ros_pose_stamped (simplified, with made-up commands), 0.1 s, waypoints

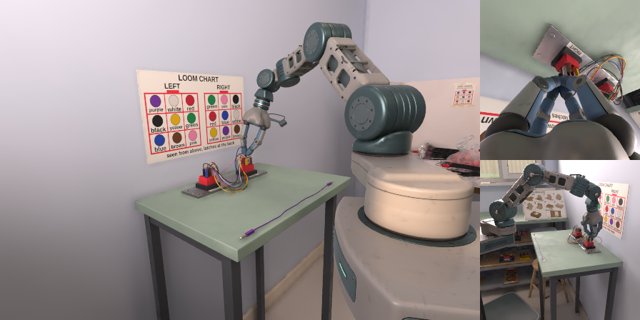R 427 -505 947, 32 12 -94, 56 78 28, 0, tips 0 -8 161, 11 0 161, 0 10 161, -11 0 161. Base. Camera 239 434 1120, 22 -95 -22, -98 -22 -4
pose: {position: {x: 0.4271, y: -0.5051, z: 0.9473}, orientation: {x: 0.313, y: 0.934, z: 0.107, w: 0.134}}
gripper: {position: 0.0000}
thumb: {thumb_x: 0.0000, thumb_y: -0.0083, thumb_z: 0.1606}
index: {index_x: 0.0107, index_y: 0.0000, index_z: 0.1607}
middle: {middle_x: 0.0000, middle_y: 0.0101, middle_z: 0.1611}
ring: {ring_x: -0.0110, ring_y: 0.0000, ring_z: 0.1611}
base: {forward: 0.0000, left: 0.0000, turn_left: 0.000}

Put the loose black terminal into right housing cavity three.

pose: {position: {x: 0.4265, y: -0.5047, z: 0.9467}, orientation: {x: 0.314, y: 0.934, z: 0.107, w: 0.132}}
thumb: {thumb_x: 0.0000, thumb_y: 0.0038, thumb_z: 0.1546}
index: {index_x: -0.0054, index_y: 0.0000, index_z: 0.1526}
middle: {middle_x: 0.0000, middle_y: -0.0069, middle_z: 0.1522}
ring: {ring_x: 0.0060, ring_y: 0.0000, ring_z: 0.1522}
base: {forward: 0.0000, left: 0.0000, turn_left: -0.001}
